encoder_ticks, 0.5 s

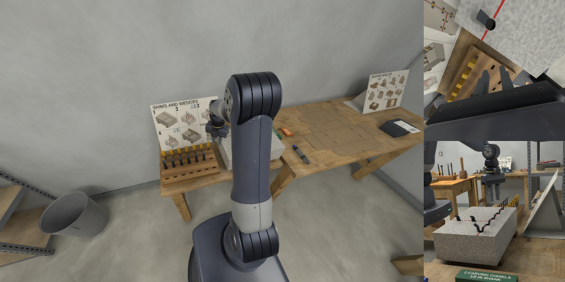R joints 5 35 86 0 58 35, 515 -38 120, 0 0 -100, -64 -77 0, 26. Torso joints 494. Base. Camera 17 132 699, 65 -18 -74, -27 -96 0
2103,2447,3030,2050,2713,2441,26,494,0,0,2048

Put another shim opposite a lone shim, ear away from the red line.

1987,2467,3069,2050,2654,2120,26,494,0,0,2048
